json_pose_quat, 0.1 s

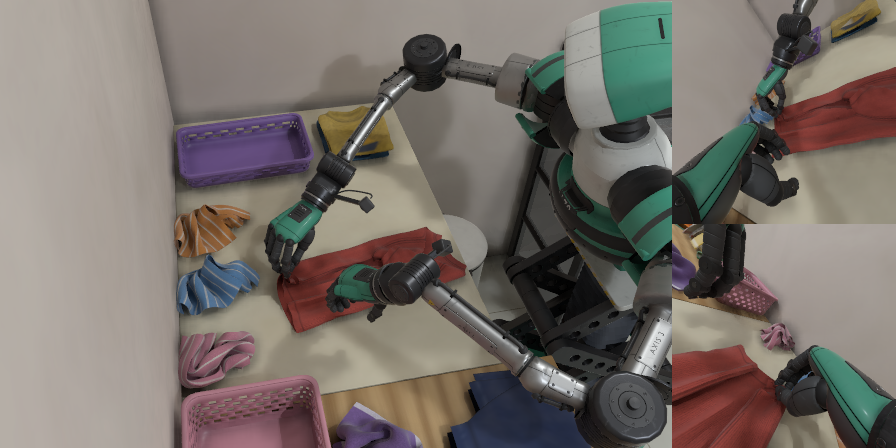R 668 -88 805, 28 22 -93, 74 57 35, 0, tips 17 45 122, 22 56 125, 4 55 125, -12 50 122, -27 52 109. L 556 74 853, 3 -7 -100, -57 82 -7, 35, tips 15 -22 124, 21 -72 125, 4 -72 125, -12 -72 122, -28 -74 109. Base. Camera 746 785 1772, -14 -71 -69, -98 20 0
{"right": {"position": [0.668, -0.088, 0.805], "rotation": [0.075, 0.433, 0.883, 0.164], "gripper": 0.000, "thumb": [0.017, 0.045, 0.122], "index": [0.022, 0.056, 0.125], "middle": [0.004, 0.055, 0.125], "ring": [-0.012, 0.050, 0.122], "little": [-0.027, 0.052, 0.109]}, "left": {"position": [0.556, 0.074, 0.853], "rotation": [0.004, -0.299, 0.954, -0.036], "gripper": 0.035, "thumb": [0.015, -0.022, 0.124], "index": [0.021, -0.072, 0.125], "middle": [0.004, -0.072, 0.125], "ring": [-0.012, -0.072, 0.122], "little": [-0.028, -0.074, 0.109]}, "base": [0.000, 0.000, 0.000]}

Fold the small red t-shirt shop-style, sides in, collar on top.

{"right": {"position": [0.668, -0.089, 0.803], "rotation": [0.083, 0.431, 0.879, 0.184], "thumb": [0.018, 0.059, 0.116], "index": [0.020, 0.044, 0.120], "middle": [0.004, 0.050, 0.122], "ring": [-0.012, 0.051, 0.122]}, "left": {"position": [0.561, 0.073, 0.853], "rotation": [0.004, -0.357, 0.934, -0.030], "ring": [-0.012, -0.071, 0.122], "little": [-0.028, -0.073, 0.109]}}
